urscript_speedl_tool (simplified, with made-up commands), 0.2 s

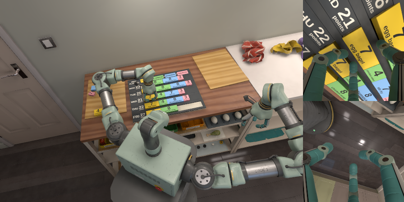R 440 876 498, 0 100 0, 100 0 10, 48, tips 0 -54 147, 18 11 147, -19 10 147. L -110 996 795, -3 100 -2, -17 1 99, 50, tips 0 60 150, 17 -11 147, -16 -10 147. Base. Camera 1041, -8 79 61, 99 10 0

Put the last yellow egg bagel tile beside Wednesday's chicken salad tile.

right: speedl(in_tool([0.000, 0.000, 0.000, 0.00, 0.00, 0.00]), a=5)
right: rq_move(168)
right: set_thumb([0.000, 0.000, 0.000])
right: set_index([0.000, 0.000, 0.000])
right: set_middle([0.000, 0.000, 0.000])
left: speedl(in_tool([0.094, 0.049, -0.054, 0.00, 0.01, 0.03]), a=5)
left: rq_move(157)
left: set_thumb([0.000, 0.011, -0.018])
left: set_index([0.000, 0.000, 0.000])
left: set_middle([0.000, 0.000, 0.000])
set_base([0.000, 0.000, 0.00])
